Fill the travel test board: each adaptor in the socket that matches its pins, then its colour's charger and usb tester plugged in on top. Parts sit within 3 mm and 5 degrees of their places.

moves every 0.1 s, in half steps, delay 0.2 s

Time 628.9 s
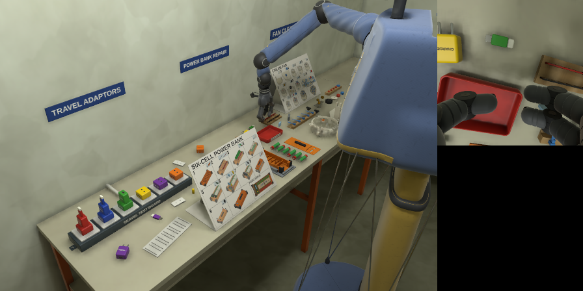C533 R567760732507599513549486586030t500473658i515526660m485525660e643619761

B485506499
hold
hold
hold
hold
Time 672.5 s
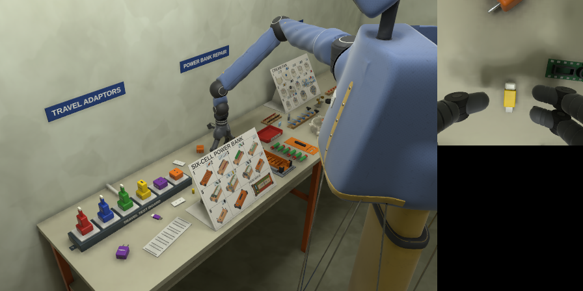C533 R499774663500600500559500581052t500462662i515537663m485536663e575624706

R502508497t500502498i500496497m500496497
R505520496500498500500t500511497i500489497m500489497
R505526496t500509499i500495499m500494499
R503522495t500504500i500497498m500496498
R505520496502500501500t500496499i500496499m500497499
R504518498t500502499m500496499
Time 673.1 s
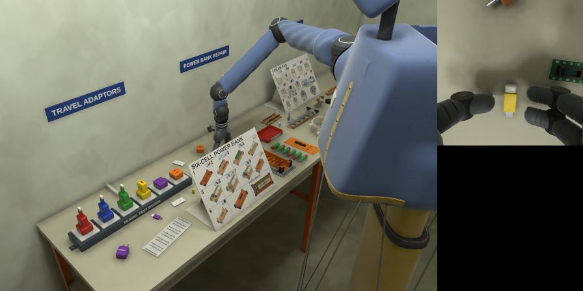C533 R499779662501600500558500582037t500470660i515530660m485529660e573626705

R501512498t500512496i500493498m500493498
R501508498t500504500i500498500m500498501
R501504498t500504498i500496499m500496499
Rt500497501i500501501m500502501e496498500
R502498497t500498501
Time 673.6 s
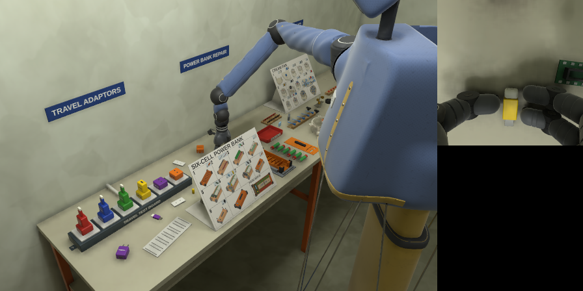C533 R499783662500600501558499581027t500475658i515524659m485524659e572628704

Ri500502501
Ri500502501
Ri500502501
hold
Ri500502501
Rt500498501
Ri500502501
Rt500504501i500497501m500496501
R501500498i500496500
Rt500505500i500495500m500495500
